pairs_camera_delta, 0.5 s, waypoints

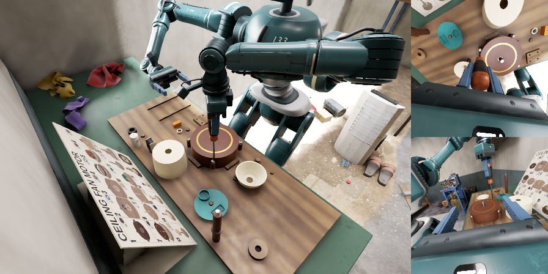R -110 -189 861, 63 54 -56, -77 46 -44, 100. L 25 -31 651, 2 71 70, -7 -70 71, 29. Base. Camera 1485, -1 -71 -71

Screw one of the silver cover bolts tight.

R: position x=-1 y=+1 z=+0 rotation rx=+0.1 ry=+0.0 rz=+0.0 | L: position x=+1 y=+6 z=+5 rotation rx=+0.3 ry=+43.8 rz=+43.4 grip=-29 | base forward=+0 left=+0 turn_left=+0.0
